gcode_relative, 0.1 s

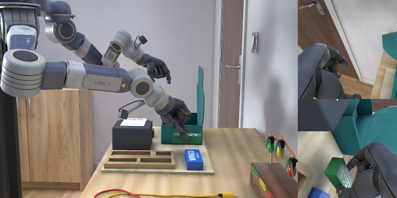R 585 -218 69, 65 -9 -76, 12 99 -2, 18, tips 15 23 124, 15 69 125, 6 44 63, -10 41 57, -22 41 52. L 504 166 182, 33 -17 -93, -74 -65 -15, 40, tips 15 -9 125, 15 -84 125, 6 -44 75, -10 -40 66, -22 -39 60. Base. Camera 524 -1268 347, -5 99 -16, 100 5 0

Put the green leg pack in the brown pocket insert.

T1 G91 G1 X-14.9 Y-17.3 Z2.6 A-0.9 B-0.5 C1.3 S3.5
T2 G91 G1 X0.0 Y0.0 Z0.0 A0.0 B0.0 C0.0 S39.4
